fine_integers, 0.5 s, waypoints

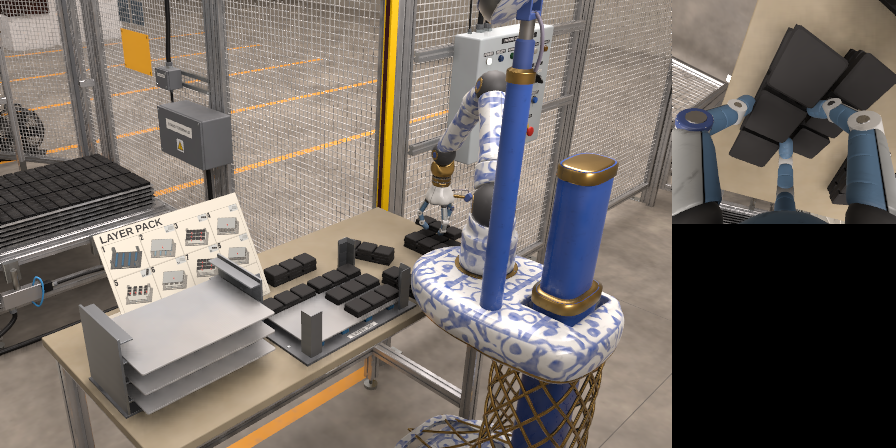R 420 -258 846, 1 0 -100, -1 100 0, 59, tips 0 -43 147, 30 20 145, -28 19 145. Base. Camera -773 1329 1773, 66 -62 -43, -68 -73 1
41984,-25798,84556,-80,31350,-65,5903,0,-4265,14654,2960,1998,14515,-2826,1922,14511,0,0,0

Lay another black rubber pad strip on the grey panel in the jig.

41185,-17983,91947,2059,31252,112,4423,0,-2527,14255,2326,726,14214,-2340,690,14210,29,-31,2
